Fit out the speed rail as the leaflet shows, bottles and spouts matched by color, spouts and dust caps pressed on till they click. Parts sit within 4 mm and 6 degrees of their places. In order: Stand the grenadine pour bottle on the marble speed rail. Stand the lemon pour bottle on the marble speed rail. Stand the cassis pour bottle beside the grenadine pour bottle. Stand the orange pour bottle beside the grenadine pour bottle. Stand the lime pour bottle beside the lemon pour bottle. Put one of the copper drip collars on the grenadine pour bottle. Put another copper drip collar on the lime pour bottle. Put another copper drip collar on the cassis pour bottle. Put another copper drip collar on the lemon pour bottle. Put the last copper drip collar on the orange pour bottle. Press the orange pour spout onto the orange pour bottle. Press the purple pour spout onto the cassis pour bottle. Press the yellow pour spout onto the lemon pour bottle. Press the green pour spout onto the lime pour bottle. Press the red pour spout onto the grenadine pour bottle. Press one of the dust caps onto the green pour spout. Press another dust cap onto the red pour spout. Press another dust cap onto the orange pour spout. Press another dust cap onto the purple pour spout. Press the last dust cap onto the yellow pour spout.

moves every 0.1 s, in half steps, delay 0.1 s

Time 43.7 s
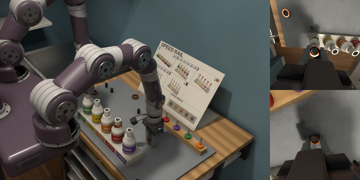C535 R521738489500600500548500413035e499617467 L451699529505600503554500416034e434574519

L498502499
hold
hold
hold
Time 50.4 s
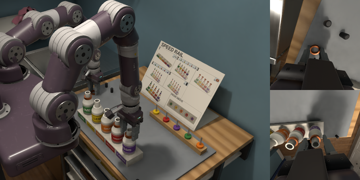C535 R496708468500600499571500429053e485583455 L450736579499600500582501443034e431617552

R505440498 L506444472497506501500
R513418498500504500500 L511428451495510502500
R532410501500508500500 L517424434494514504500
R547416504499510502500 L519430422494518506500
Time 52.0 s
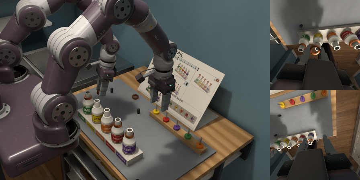C535 R524674472500600500559500419053e483567442 L466693517481598494534501406034e442578510

L502504488
L499500497498502499500
hold
hold
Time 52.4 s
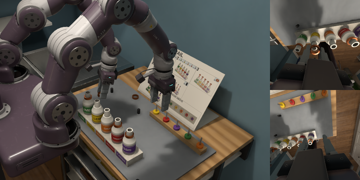C535 R524674473500600500559500419053e483567442 L467693514480598493531500405034e444578507

hold
hold
L498500499
L497500501
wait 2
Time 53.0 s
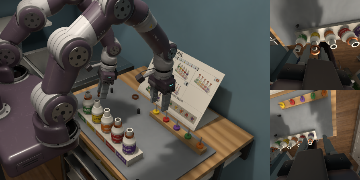C535 R524674473500600500559500419053e483567442 L467694514480598493531500405034e444578507

hold
L491508497
L481516493
L479520493
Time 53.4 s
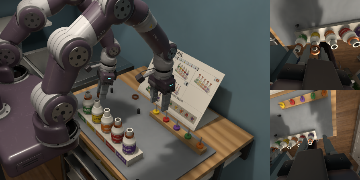C535 R524674473500600500559500419053e483567442 L466695514480598493531500405034e444578508

L481518493
L487512495
L491506497
L492504497
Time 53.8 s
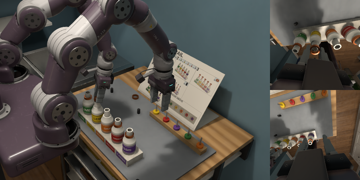C535 R524674473500600500559500419053e483567442 L463699513481598493531500405034e445580508

L492504497
L494506498501500498500
L498506499502500494500
L498502499
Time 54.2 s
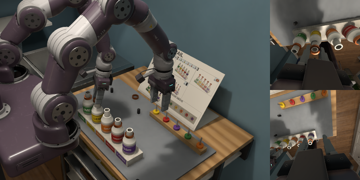C535 R524674473500600500559500419053e483567442 L462700513481598494531500405034e445581508

hold
hold
L498508499504500489500
L498518499508500477500
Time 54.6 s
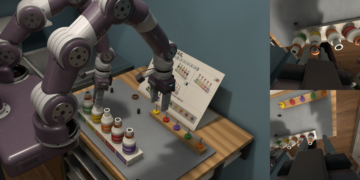C535 R524674473500600500559500419053e483567442 L462701513484599495531500405034e445580508

L498522499508500477500
L498520499507500481500
L498516499504500489500
L498510499501500496519
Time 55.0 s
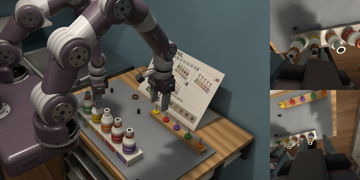C535 R524674473500600500559500419053e483567442 L462706513499600500532500405034e445581507

L498506499
hold
hold
R498500499500500500494 L498494499
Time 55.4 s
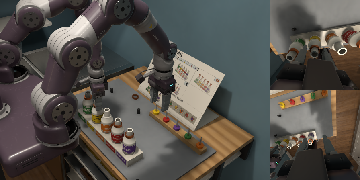C535 R524674473500600500559500419053e483567442 L462707513499600500531500405053e445582507

R510508501500502500500 L498482499
R527522503501504498500 L498466499
R549542507503506497500 L499450502
R567558509503508497500 L504444506500498500500
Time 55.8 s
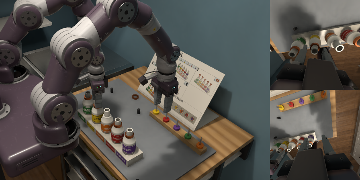C535 R528677473500600500557500418047e486570443 L462702513500600500531500405053e443579507

R579566511501510496500 L517462525501494498500
R583570513502510494500 L534486548501490498500
R583570511505508493500 L547512566501486496500
R583568513505508493500 L555528577502484494500
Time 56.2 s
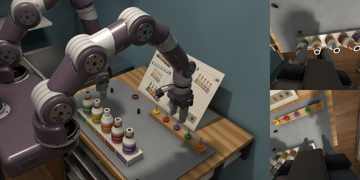C535 R545693476502600501552500414047e499585448 L468696520501600501537500407053e439575508

R583568511503508492500 L558536582503484492500
R581568510503506492500 L558542582505486493500
R575564510503506492500 L556544580505488491500
R567558509 L555548577505488491500
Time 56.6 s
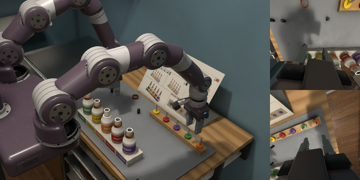C535 R563708478505600503547500412047e510605449 L481704538505600502547500412053e445586519

R549540507502504494500 L555548577507490492500
R528524504 L555550579508492490500
R512508502 L555550577506492489500
L553550576505492491500
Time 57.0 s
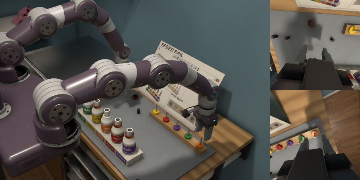C535 R573716480507600503545500411047e515622449 L494715555510599506553500415053e449602527

R498496499 L551548571506494494500
L544544562505494493500
L533532546504496495500
L518518528503498497500
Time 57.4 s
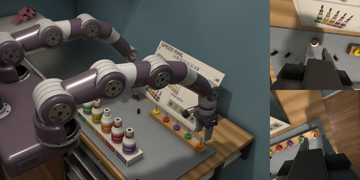C535 R573716480508600504545500411047e515623449 L504725569513599509557500418053e451623533

L509508512
L501502503
hold
hold
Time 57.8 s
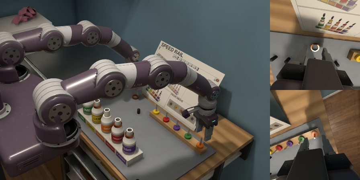C535 R573716480508600504545500411047e515623449 L506727572514599510557500418053e451631534

L499508497
L501520498
L501530498
L502534501
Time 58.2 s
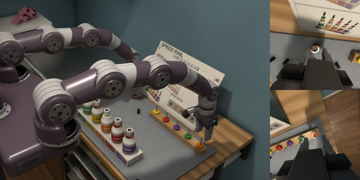C535 R573716480508600504545500411047e515623449 L507730572514599510557500418053e451633534

L498528499
L496516499
L498506499
hold
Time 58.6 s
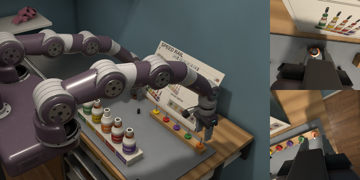C535 R573716480508600504545500411047e515623449 L507736572514599510557500418053e450642533

hold
L496496499501500498460
L496496499500500500460
L496498499500500500462
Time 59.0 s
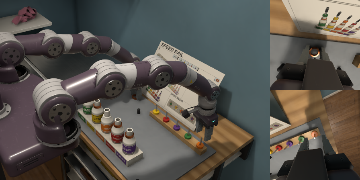C535 R573716480508600504545500411047e515623449 L507736572514598510557500418035e450642533

hold
L497494497
L495482496
L494464492
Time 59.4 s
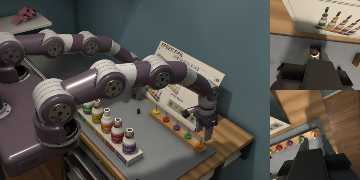C535 R573716480508600504545500411047e515623449 L507735572514598510557500418035e450642533

L486444467499504504500
L477430439496508505500
L468430418495510507500
L465436409495512509500
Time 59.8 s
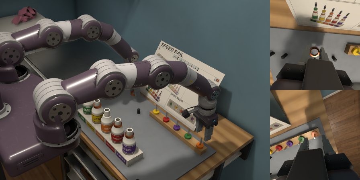C535 R573716480508600504545500411047e515623449 L504724563514599509554500416035e452623532

L465444402495514509500
L463448402492516510500
L463450402492518510500
L462452399494518511500
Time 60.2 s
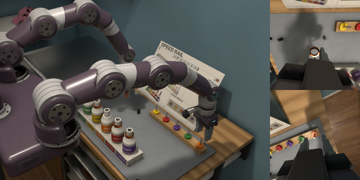C535 R573716480508600504545500411047e515623449 L497712543509600505545500410035e452603522

L462456399494518511500
L462456399494520511500
L462456399497522509500
L464460400497524509500
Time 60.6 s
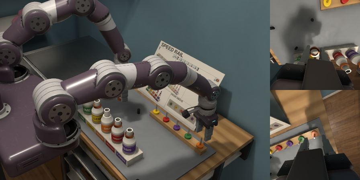C535 R573716480508600504545500411047e515623449 L489702521502600501531501405035e450589510

L465462407497524508500
L468466416495522507500
L475476438496516505500
L482486462499510504500
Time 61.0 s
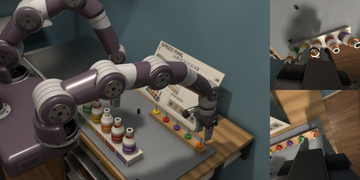C535 R573716480508600504545500411047e515623449 L482695502498600500515501401035e446580498

R497498501 L490492481499506502500
hold
hold
hold
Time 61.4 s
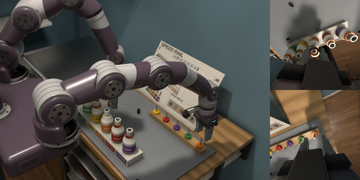C535 R573716480508600504545500411047e515623450 L481694498496600500511500401035e445578495

hold
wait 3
R497508501 L487508500
R497520501 L478516496
R495538502 L476518496
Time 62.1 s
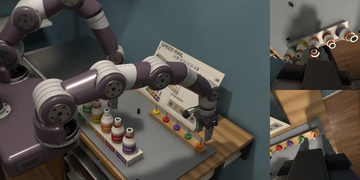C535 R573717480508600504545500411047e515624450 L480695498496600500511500401035e445578495

R495548502500498500500 L480516497
R495550502 L484512496
R497542501 L488508498
R498528499 L492504499
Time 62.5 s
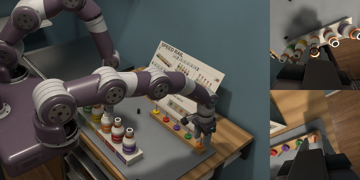C535 R573727480507600504546500411047e515635450 L476698497497600500511500401035e446580494

R498516499501500498460 L494504500
R496506501501500498460 L494504500499500497500
R496498501501500498460 L496506501500500494500
R496496501500500500490
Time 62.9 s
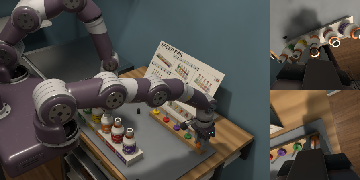C535 R573732480508600504546500411029e515640450 L476700497497600500511500401035e446580494

R496496499500500500490
R496498499500500500490
hold
hold
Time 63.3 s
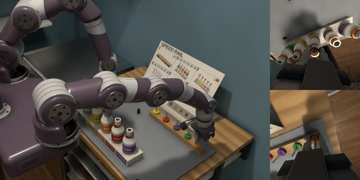C535 R573732480508600504546500411029e515640450 L475700497499600500511500401035e446580494

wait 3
R496496501
hold
R496496501
hold
hold
L496508501502500488500
L496518501502500477500
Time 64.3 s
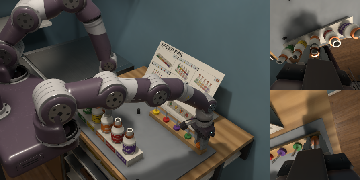C535 R573732481508600504546500411029e515640450 L476701497500600500511500401035e446580494

L496518499502500475500
L497518501503500480500
L496516499502500488500
L496512499501500496518
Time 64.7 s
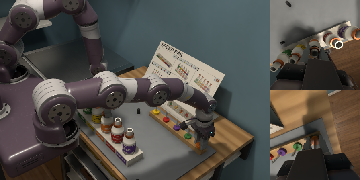C535 R573732481508600504546500411029e515640450 L476705497516599502511500401035e446582494

hold
hold
hold
R496494501 L496496499
R496482501 L496482499e484488498
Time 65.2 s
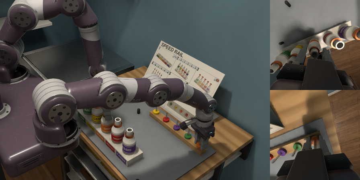C535 R573732481508600504546500411029e515640450 L476706497517599502511500401053e446583495

R494466500 L498464499
R487452502 L499440504500498500500
R473442503500498500500 L500424513499496502500
R447442511500492500500 L508424537500488506500
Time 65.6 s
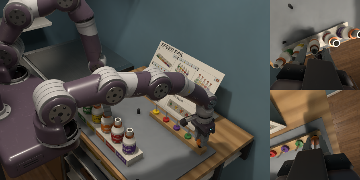C535 R572726481508600504546500411029e515631450 L476699498517599502511500401053e440578494

R421444518499488502500 L519428564499480508500
R407450522499486502500 L525438585499476510500
R402456524499486502500 L526448592498476512500
R400462524499484502500 L529456596497476514500
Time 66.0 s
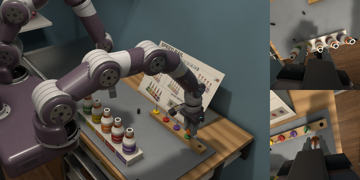C535 R557714484509599505553500415029e509609453 L480683510511599503524500403053e434570499

R398464523499482504500 L531460596496476511500
R398466523499482504500 L529466591497480509500
R398468523499482502500 L523472583499482508500
R398470523499478502500 L516482561501486504500
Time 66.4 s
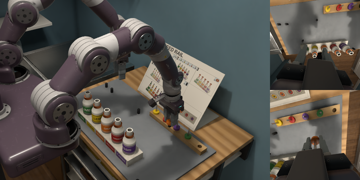C535 R536707489507600506562500422029e498595457 L487675530502600500539499408053e436573510

R398470523499478502500 L511490536
R396472522499476502500 L505494517
R398472523499474502500 L501496504500498500500
R398474523499474502500
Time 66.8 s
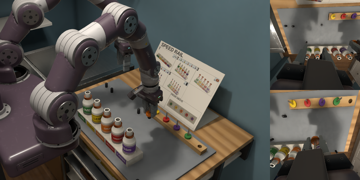C535 R515700494507600506574499433029e485584460 L489672539500600500545500411053e438576514

R398474523501474503500
R398474525501472503500
R398476523499470502500
R405478521499472502500
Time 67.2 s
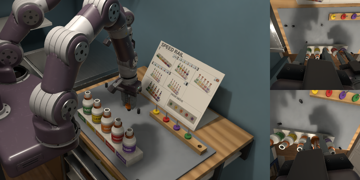C535 R493695499505600508586499449029e472577462 L490672540500600500546500411053e438576514

R417480519499474502500
R440486514499482502500
R461492507501488503500
R482496504
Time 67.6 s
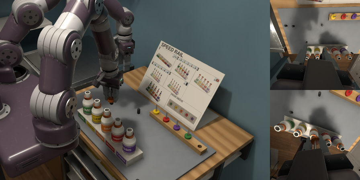C535 R476691503504600508594499465029e462574462 L489672540500600500546500411053e438576514

R494498500
hold
hold
hold
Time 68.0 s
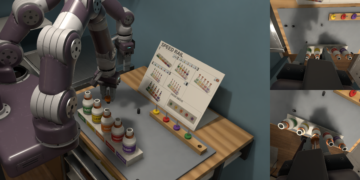C535 R474690503503600509595500468029e461573462 L490672540500600500546500411053e438576514

hold
R501498498 L499498496
hold
R501500498
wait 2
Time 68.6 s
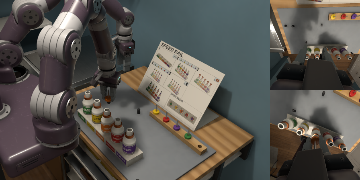C535 R474690503503600509595500468029e461573462 L490672539500600500546500411053e438576514

hold
R495506490
R490514481
R490516480
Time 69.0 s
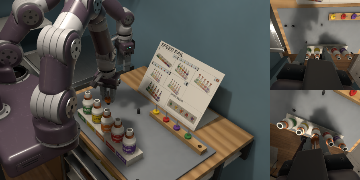C535 R473692502503600509595500468029e461574462 L490672539500600500546500411053e438576514

R492516480
R494518487
R496516494
R499516497
